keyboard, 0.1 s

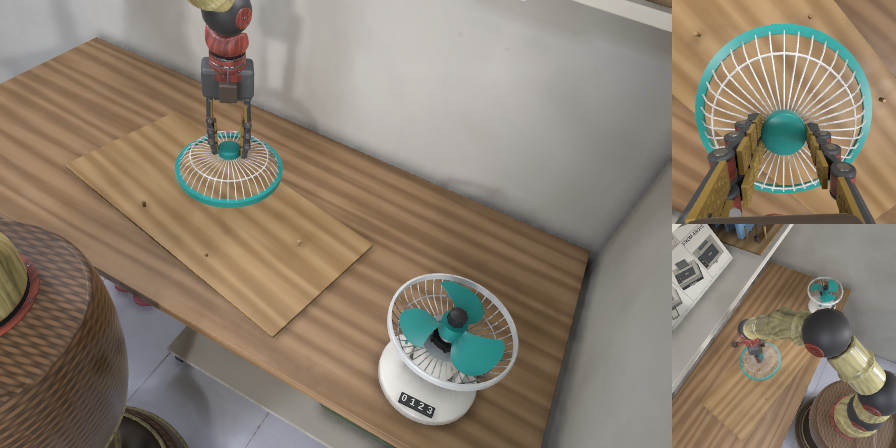R -133 680 843, -1 100 0, -99 -1 -15, 43. Camera 866, 9 72 69, 99 -12 0

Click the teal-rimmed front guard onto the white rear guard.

> d18 r7 s16 x9
